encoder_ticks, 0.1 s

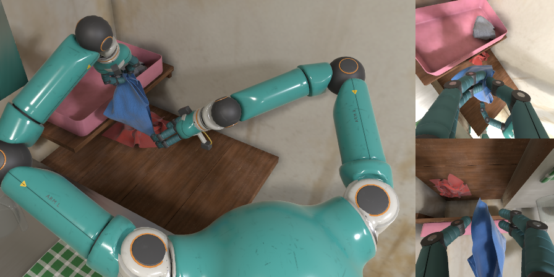R joints 125 48 -87 118 -122 50 163, 492 107 1075, 55 55 -62, -71 71 0, 49, tips 0 -34 146, 12 33 147, -12 32 146. L joints 115 74 -50 98 -86 91 -28, 548 192 1243, 55 -22 -80, 4 -95 29, 0, tips 0 9 146, 12 -6 148, -12 -8 145. Torso joints 442. Base. Camera -356 244 1848, 70 -22 -68, -28 -96 2
3465,2592,1061,3386,661,2615,3898,49,0,-34,146,12,33,147,-12,32,146,3357,2887,1477,3165,1065,3083,1734,0,0,9,146,12,-6,148,-12,-8,145,442,0,0,2048

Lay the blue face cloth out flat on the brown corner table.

3456,2584,1072,3378,660,2622,3890,48,0,-32,146,12,30,147,-12,30,146,3358,2887,1477,3164,1066,3084,1734,0,0,-12,135,12,13,139,-12,4,140,442,0,0,2048
